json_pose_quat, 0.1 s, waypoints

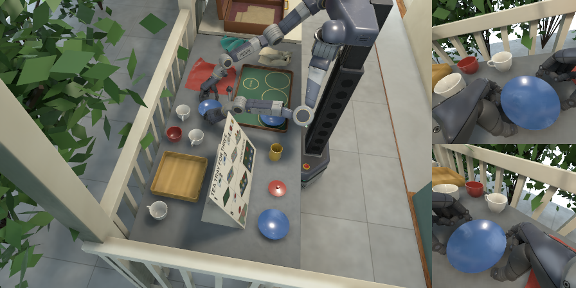R 606 195 15, -15 40 -91, 94 35 0, 49, tips 15 3 124, 15 90 125, 7 44 74, -10 40 66, -21 39 60. L 564 311 15, 15 -40 -91, -94 -35 0, 50, tips 15 -2 125, 15 -90 126, 6 -44 74, -9 -40 65, -21 -39 59. Base. Camera 371 1348 1270, 10 -56 -82, -99 -17 0
{"right": {"position": [0.606, 0.195, 0.015], "rotation": [0.178, -0.558, -0.801, -0.125], "gripper": 0.049, "thumb": [0.015, 0.003, 0.124], "index": [0.015, 0.090, 0.125], "middle": [0.007, 0.044, 0.074], "ring": [-0.010, 0.040, 0.066], "little": [-0.021, 0.039, 0.060]}, "left": {"position": [0.564, 0.311, 0.015], "rotation": [0.123, 0.801, -0.558, 0.178], "gripper": 0.050, "thumb": [0.015, -0.002, 0.125], "index": [0.015, -0.090, 0.126], "middle": [0.006, -0.044, 0.074], "ring": [-0.009, -0.040, 0.065], "little": [-0.021, -0.039, 0.059]}, "base": [0.000, 0.000, 0.000]}

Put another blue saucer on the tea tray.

{"right": {"position": [0.605, 0.199, 0.014], "rotation": [0.175, -0.561, -0.800, -0.121], "index": [0.015, 0.091, 0.125], "middle": [0.007, 0.043, 0.073]}, "left": {"position": [0.564, 0.311, 0.014], "rotation": [0.122, 0.804, -0.556, 0.175], "ring": [-0.009, -0.040, 0.066], "little": [-0.021, -0.039, 0.058]}, "base": [0.001, 0.000, 0.001]}
